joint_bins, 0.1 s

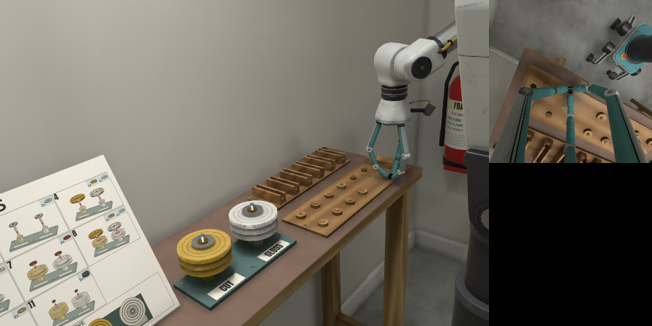R joints 85 73 -123 129 63 -63 -33, 383 -335 16, 0 0 -100, -11 99 0, 12, tips 0 -13 198, 11 6 199, -10 6 199. Torso joints 482. Base. Camera -158 565 515, 72 -57 -39, -65 -75 -10

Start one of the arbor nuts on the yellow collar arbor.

131 123 130 133 130 123 115 0 128 128 128 128 128 128 128 128 128 128 128 128 128
